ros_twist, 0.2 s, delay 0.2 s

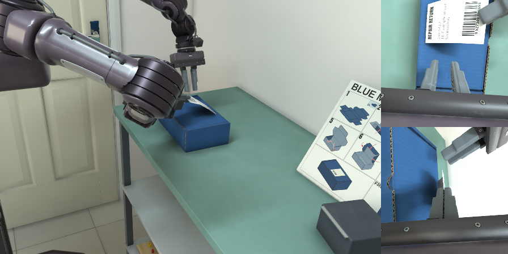R 536 -22 992, 81 50 -30, 34 0 94, 0. L 594 64 989, 0 -37 -93, -100 0 0, 20. Base. Camera 71 -1030 1470, 39 80 -46, 91 -42 4

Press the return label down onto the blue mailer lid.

right_twist: {linear: {x: -0.024, y: 0.004, z: -0.059}, angular: {x: 0.00, y: 0.00, z: 0.00}}
right_gripper: {position: 0.000}
left_twist: {linear: {x: 0.008, y: -0.060, z: -0.005}, angular: {x: 0.00, y: 0.00, z: 0.00}}
left_gripper: {position: 0.020}
cmd_vel: {linear: {x: 0.000, y: 0.000}, angular: {z: 0.00}}
